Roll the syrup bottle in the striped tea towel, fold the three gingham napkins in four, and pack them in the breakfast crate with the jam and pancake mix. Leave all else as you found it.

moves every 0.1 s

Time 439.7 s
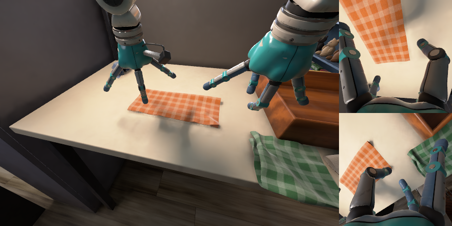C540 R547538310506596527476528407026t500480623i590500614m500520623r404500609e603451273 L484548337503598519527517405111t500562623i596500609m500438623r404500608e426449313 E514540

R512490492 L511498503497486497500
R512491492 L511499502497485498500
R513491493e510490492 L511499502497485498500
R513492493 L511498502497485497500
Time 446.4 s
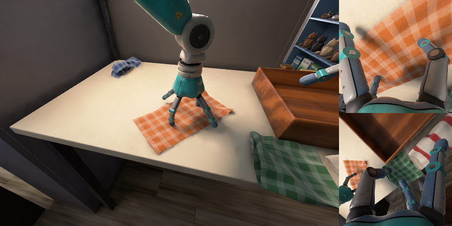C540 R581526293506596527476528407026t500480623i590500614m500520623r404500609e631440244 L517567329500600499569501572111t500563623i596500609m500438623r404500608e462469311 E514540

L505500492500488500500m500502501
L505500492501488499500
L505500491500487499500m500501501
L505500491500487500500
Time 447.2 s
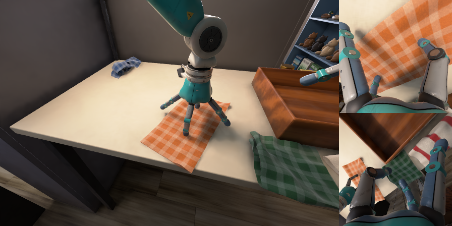C540 R581526293506596527476528407026t500480623i590500614m500520623r404500609e631440244 L521567323500600500538501593111t500563623i596500609m500438624r404500608e466467309 E514540

L503500492500488499500
L502500492500489499500m500500499
L502500492500493500500t500499501
L502500491500496500500t500498501m500499500
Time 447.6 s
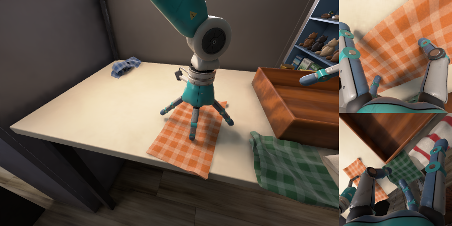C540 R581526293506596527476528407026t500480623i590500614m500520623r404500609e631440244 L522567320500600499525500597112t500564623i596500609m500439623r404500608e468465308 E514540

L501500491500497500500
L500500491500497500500
L500500491500497500500m500499500
L500500493t500497500
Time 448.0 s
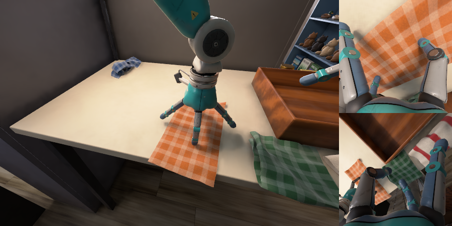C540 R581526293506596527476528407026t500480623i590500614m500520623r404500609e631440244 L522567316501600500520500598112t500563623i596500609m500438623r404500608e469464308 E514540

L500500496t500497500
L500500498500500500500
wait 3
L500500498500499500500
L500500498500498500500
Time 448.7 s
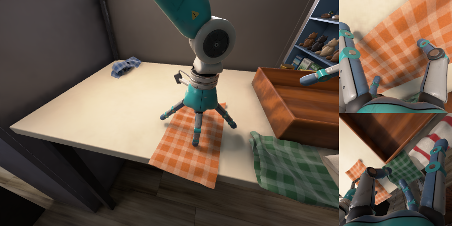C540 R581526293506596527476528407026t500480623i590500614m500520623r404500609e631440244 L523567316501600500519500598111t500562623i596500609m500437623r404500608e469463307 E514540

L500501498500497501500
L500500498500496501500
L499500498500496500500t500499500
L499500498500495500500
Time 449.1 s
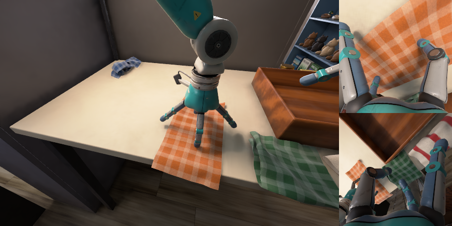C540 R581526293506596527476528407026t500480623i590500614m500520623r404500609e631440244 L523567315500600500514500599112t500562623i596500609m500437623r404500608e470463307 E514540

L499500498500495500500t500500501
L500500498500496500500
L500500498500497500500m500501501
hold
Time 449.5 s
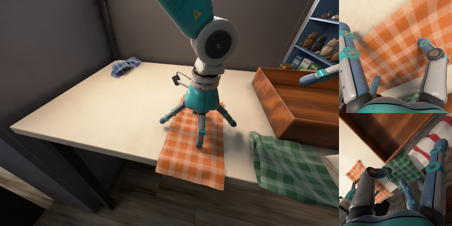C540 R581526293506596527476528407026t500480623i590500614m500520623r404500609e631440244 L523567315500600500508500600113t500563623i596500609m500437623r404500608e470463307 E514540

hold
Lt500499500
hold
L500499500t500497500m500504501
L500495499t500493501i498500502m500510502r503500503
L500492499t500489501i495500504m500516502r505500504
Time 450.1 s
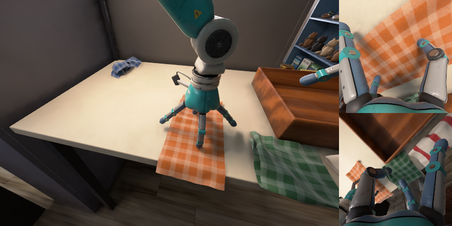C540 R581526293506596527476528407026t500480623i590500614m500520623r404500609e631440244 L523567315500600500508500600108t500561624i596500609m500440624r404500609e470462307 E514540

L500489499t500502500i500500499m500498499r499500500
R500498499 L499491499i502500498
L500494499t500507499
hold
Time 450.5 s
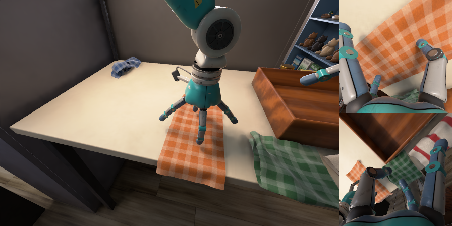C540 R581526293506596527476528407026t500480623i590500614m500520623r404500609e631440244 L523564315500600500508500600109t500562624i596500609m500440624r404500609e470460307 E514540

hold
hold
L499499499
Le491509505
Le485519508
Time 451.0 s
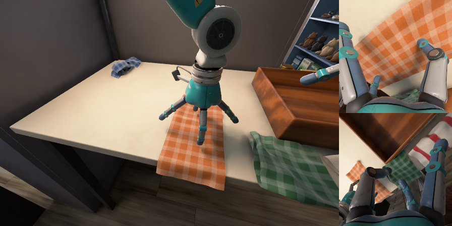C540 R581526293506596527476528407026t500480623i590500614m500520623r404500609e631440244 L523563314500600500508500600111t500562623i597500608m500438623r404500608e468461308 E514540

Re500500500 Le482523508
L499499500500500501500e481527508
Le481528506
Le482528504
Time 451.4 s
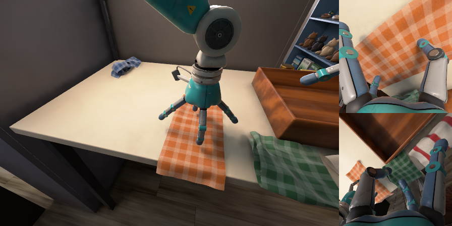C540 R581526293506596527476528407026t500480623i590500614m500520623r404500609e631440244 L523564314499600500508500600111t500562623i597500608m500438623r404500608e461471311 E514540

L498497496502500499500t500491500m500508500e487518503
L496494487504502499500t500487500m500512500e490500503
L495491482506503499500m500512500
L495492480507503499500t500493500m500511500
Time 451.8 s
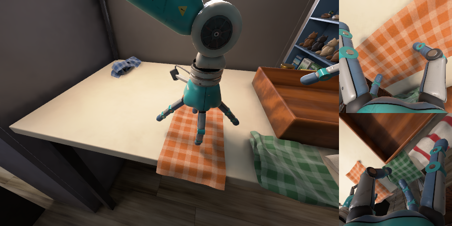C540 R581526293506596527476528407026t500480623i590500614m500520623r404500609e631440244 L521561310501600505510495599090t500551623i597500608m500447623r404500608e457473312 E514540

L495492481507503499500m500511500
L494494482507503499500t500497500m500505500
L495495482507503499500t500495500m500505500
L496496482507503499500t500501500m500501500
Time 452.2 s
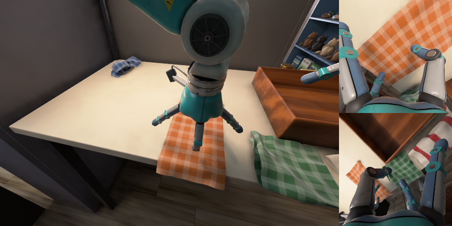C540 R581525293506596527476528407026t500480623i590500614m500520623r404500609e631440244 L519559303503599516514484598078t500547623i597500608m500456623r404500608e457468312 E514540

L496498481507503499500t500500499i498500502m500508499r501500501
L495499481507503499500t500498500i500500501m500502500r499500500
L495499481507502499500t500495500
L496500481507502499500t500495500
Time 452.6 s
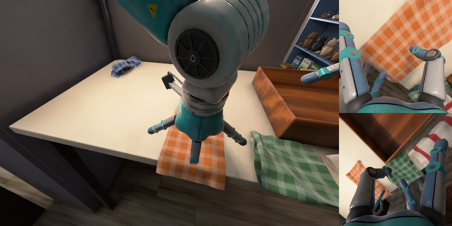C540 R581525293506596527476528407026t500480623i590500614m500520623r404500609e631440244 L517559296506597525518474595072t500545623i596500609m500460623r403500608e460467311 E514540

L496501482507502499500t500495499i499500501m500507499r501500501
L496501483507502500500t500498500i501500499m500499500r499500499
L496501485507502500500r499500499
L497501488507502499500
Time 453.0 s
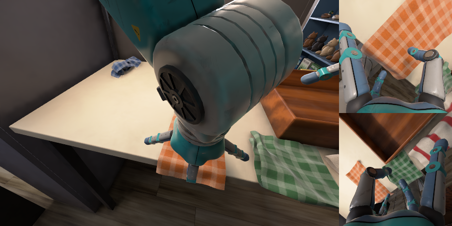C540 R581525293506596527476528407026t500480623i590500614m500520623r404500609e631440244 L516559289508593535520464591067t500541623i595500610m500460623r404500609e465469309 E514540

L498503491505502499500
L498505494
L499506497e505504497
L499508498
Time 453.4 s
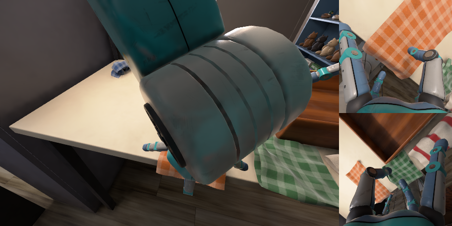C540 R581526293506596527476528407026t500480623i590500614m500520623r404500609e631440244 L515562286509592539521460589069t500541623i595500610m500458623r405500609e467471308 E514540

L500507498
hold
L500500499
hold
hold
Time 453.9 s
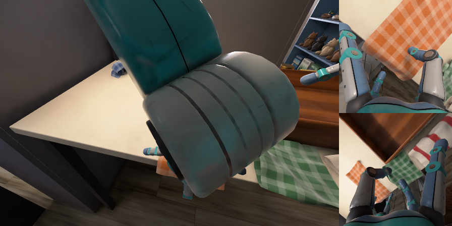C540 R581526293506596527476528407026t500480623i590500614m500520623r404500609e631440244 L515564286509592539521460589069t500541623i595500610m500458623r405500610e468473308 E514540

L500501500t500508500m500492500
L500503501t500517500m500483500
L500504502t500517500m500483500
L500504502
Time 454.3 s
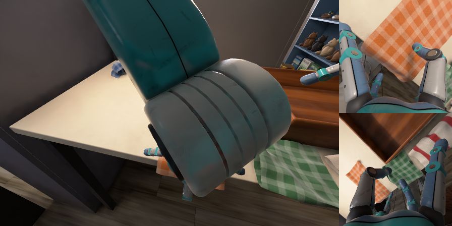C540 R581526293506596527476528407026t500480623i590500614m500520623r404500609e631440244 L515566287509592539521460589096t500555624i595500610m500446624r405500610e468474308 E514540

L500504502
L500503502
L500503502
L500503502
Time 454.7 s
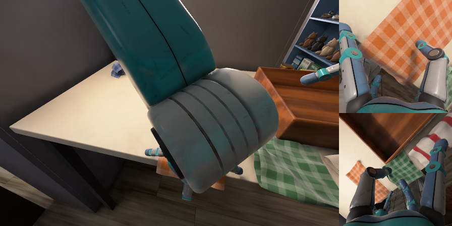C540 R581526293506596527476528407026t500480623i590500614m500520623r404500609e631440244 L516568288509592539521460589105t500559623i595500610m500441623r405500610e467475308 E514540

L500502503
L501501503
L501501503
L501501503
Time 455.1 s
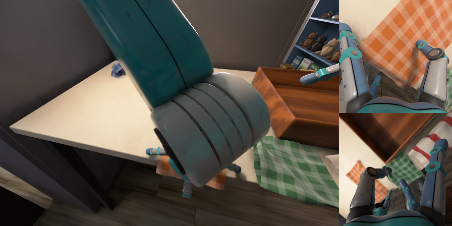C540 R581526293506596527476528407026t500480623i590500614m500520623r404500609e631440244 L516569289509592539522460589105t500559623i595500610m500441623r405500610e467476308 E514540

L500500503
L500500503
L501499504
L501499504
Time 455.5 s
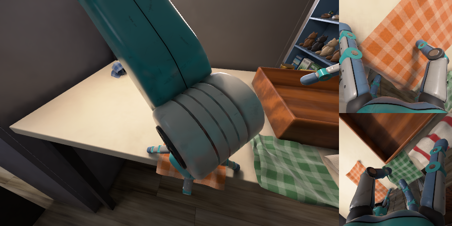C540 R581526293506596527476528407026t500480623i590500614m500520623r404500609e631440244 L516569291509592539521460589105t500559623i595500610m500441623r405500610e467476308 E514540

L501498504
L501499504
L501499505
L501499505
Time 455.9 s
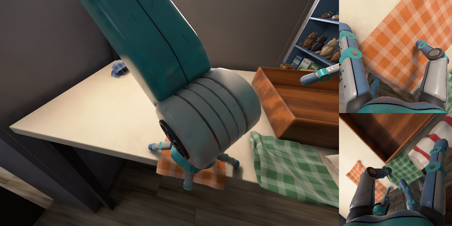C540 R581526293506596527476528407026t500480623i590500614m500520623r404500609e631440244 L517569293509592539521460589105t500559623i595500610m500441623r405500610e466476308 E514540

L501498505
L502498505e501496500
hold
hold
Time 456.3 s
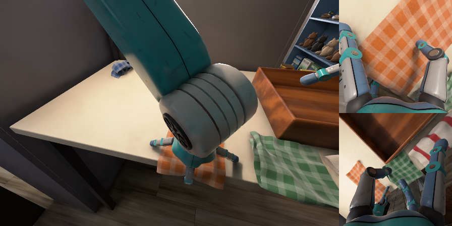C540 R581526293506596527476528407026t500480623i590500614m500520623r404500609e631440244 L517569295509592539522460589105t500559623i595500610m500441623r405500610e466475308 E514540

hold
hold
L499499498t500494500m500504500r499500499
L499498496
L499498496m500505500
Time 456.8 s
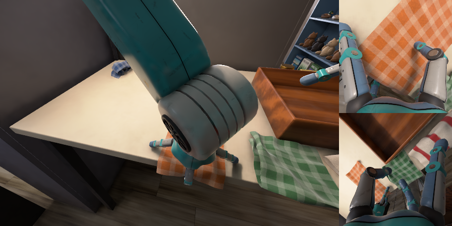C540 R581526293506596527476528407026t500480623i590500614m500520623r404500609e631440244 L517569294509592539521460589097t500554623i595500610m500444623r405500610e466475308 E514540

L499498496m500505500
L499499496m500505500
L499499496t500499500m500505500
L499499497t500498500m500505500
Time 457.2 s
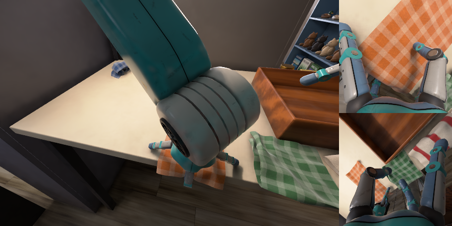C540 R581526293506596527476528407026t500480623i590500614m500520623r404500609e631440244 L517569293509592539522460589091t500553623i595500610m500449623r405500610e466475308 E514540

L499499497t500497500m500505500
L499499497t500496500m500505500
L499498497m500505500
L500498497t500497500m500505500
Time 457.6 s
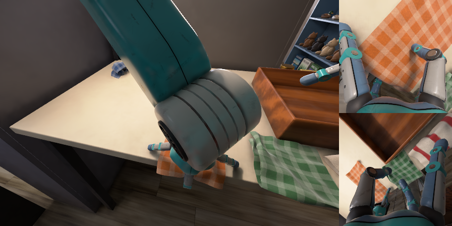C540 R581526293506596527476528407026t500480623i590500614m500520623r404500609e631440244 L516569292509592539522460589081t500549623i595500610m500454623r405500610e466475308 E514540

L500499497t500497500m500505500
L499498497t500497500m500505500
L499498497t500497500m500505500
L499497497t500496500m500505500
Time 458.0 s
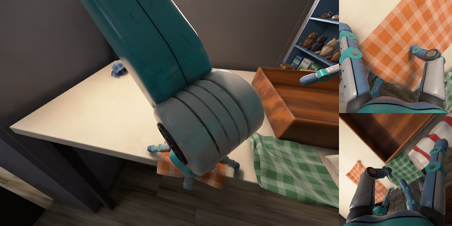C540 R581526293506596527476528407026t500480623i590500614m500520623r404500609e631440244 L516569291509592539521460589073t500546623i595500610m500460623r405500610e467476308 E514540

L499497496t500496500m500505500
L499497497t500495500m500505500
L499498497t500495500m500505500
L499498497t500495500m500505500
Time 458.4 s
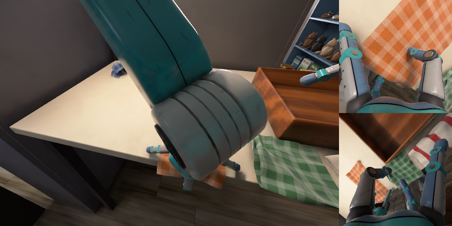C540 R581526293506596527476528407026t500480623i590500614m500520623r404500609e631440244 L516569290509592539522460589062t500540623i595500610m500465623r405500610e467475308 E514540

L500497497t500495500m500505500
L500497497t500495500m500505500
L499497496t500495500m500505500
Lt500495500m500505500
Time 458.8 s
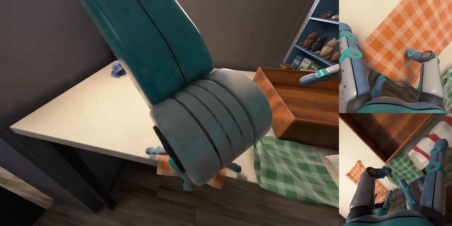C540 R581526293506596527476528407026t500480623i590500614m500520623r404500609e631440244 L516568289509592539521460589051t500534623i595500610m500470623r405500610e467475308 E514540

L499498497t500494500m500505500
L499498497t500494500m500505500
L499497497t500494500m500505500
L499497497t500494500m500506500
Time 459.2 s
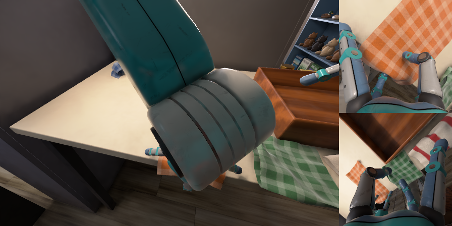C540 R581526293506596527476528407026t500480623i590500614m500520623r404500609e631440244 L515567288509592539521460589038t500527623i595500610m500476623r405500610e467475308 E514540

L499497497t500494500m500506500
L500498497t500494500m500506500
L500498497t500494500m500506500
L499497497t500494500m500506500
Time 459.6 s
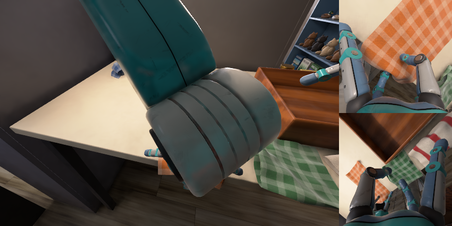C540 R581526293506596527476528407026t500480623i590500614m500520623r404500609e631440244 L515567287509592539521460589025t500520623i595500610m500482624r405500610e467475308 E514540

L499497497t500494500m500506500
L499497497t500494500m500506500
L499498497t500494500m500507499
L499498497t500494500m500507499
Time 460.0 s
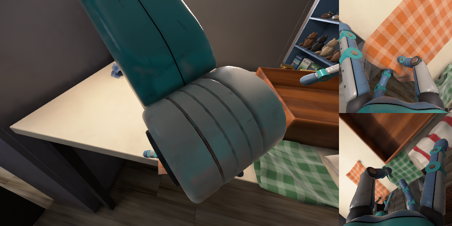C540 R581526293506596527476528407026t500480623i590500614m500520623r404500609e631440244 L515566286509592539521460589012t500513623i595500610m500488624r405500610e468475308 E514540

L500498497t500494500m500507499
L500497497t500494500m500506500
Lt500494500m500506500
Lt500494499m500507501
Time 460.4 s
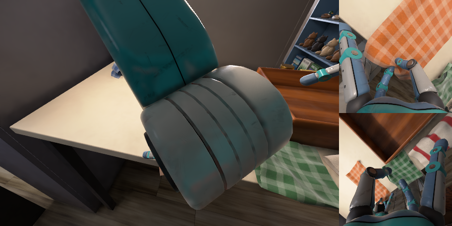C540 R581526293506596527476528407026t500480623i590500614m500520623r404500609e631440244 L515566285509592539521460589001t500507624i595500610m500493625r405500610e468475307 E514540

Lt500494499m500508501
Lt500493499m500509499
Lm500505498
Lt500491495i501500499m500515493r499500499
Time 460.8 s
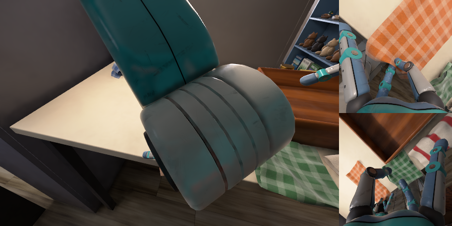C540 R581526293506596527476528407026t500480623i590500614m500520623r404500609e631440244 L515566285509592539521460589000t500505626i595500610m500492628r405500610e468475308 E514540

Lt500486491i498500502m500525487r502500501
Lt500483488i495500504m500532481r505500504
Li493500505r506500505
Li494500505r505500503
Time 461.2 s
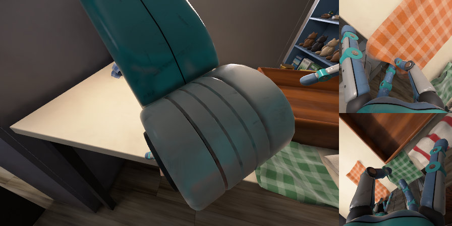C540 R581526293506596527476528407026t500480623i590500614m500520623r404500609e631440244 L515566285509592539522460589000t500506625i589500614m500494628r412500615e468475308 E514540

Li495500504r503500502
Li494500504
Li496500503r505500503
Li498500501
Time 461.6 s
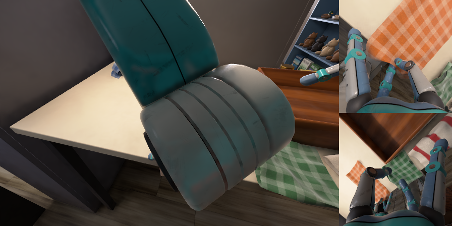C540 R581526293506596527476528407026t500480623i590500614m500520623r404500609e631440244 L515566285509592539522460589000t500506625i584500618m500494628r416500618e468475308 E514540

Li498500501
L500497501i499500500r504500502
L500495501i502500499
L500493501r503500501e502492500
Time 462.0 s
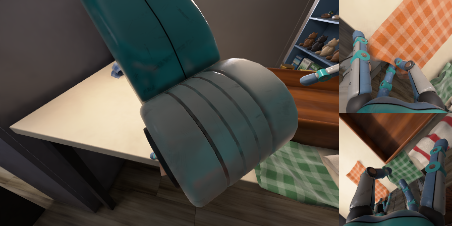C540 R581526293506596527476528407026t500480623i590500614m500520623r404500609e631440244 L515564285509592539521460589000t500506625i581500620m500494628r420500620e468474308 E514540

L500491501499500500500r503500501e500490501
L501491501r503500501e499493501
L501491501499500501500r503500501
L500490502499500501500
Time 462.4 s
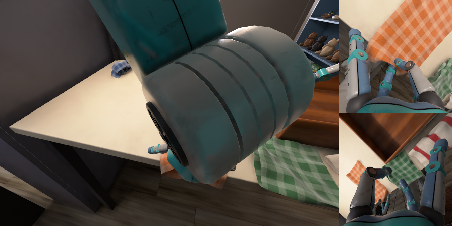C540 R581526293506596527476528407026t500480623i590500614m500520623r404500609e631440244 L515561286508592538522461590000t500506625i585500618m500494628r424500621e468470308 E514540

L501489503499500500500
L501489503498500500500
L501489503
L501488504499500500500
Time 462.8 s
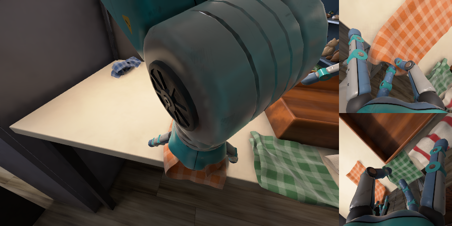C540 R581526293506596527476528407026t500480623i590500614m500520623r404500609e631440244 L516557288508593536522463590000t500506625i585500618m500494628r425500622e466467309 E514540

L501487505499500500500
L501486505497500501500
L501486506496500501500
L502485507496500501500
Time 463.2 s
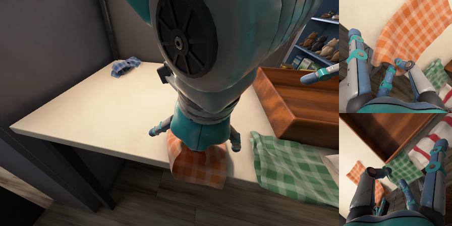C540 R581526293506596527476528407026t500480623i590500614m500520623r404500609e631440244 L516551290507595532522468592000t500506625i585500618m500494628r425500622e462463310 E514540

L502484507496500501500
L502483508496500501500
L503482509496500501500e493485501
L503482510496500500500
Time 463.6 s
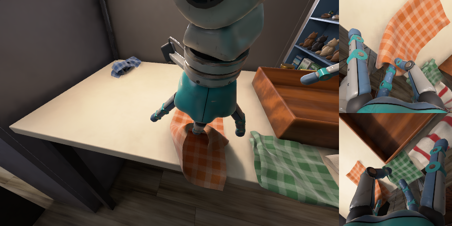C540 R581526293506596527476528407026t500480623i590500614m500520623r404500609e631440244 L517544294506596526522473594000t500506625i585500618m500494628r425500622e459457311 E514540

L503481510496500500500
L501487507
L500494502
hold
hold
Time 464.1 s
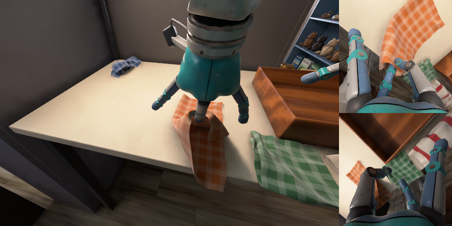C540 R581525293506596527476528407026t500480623i590500614m500520623r404500609e631440244 L518540297506597523522476594000t500506625i585500618m500494628r425500622e456454312 E514540

hold
hold
hold
L499505496501500500500
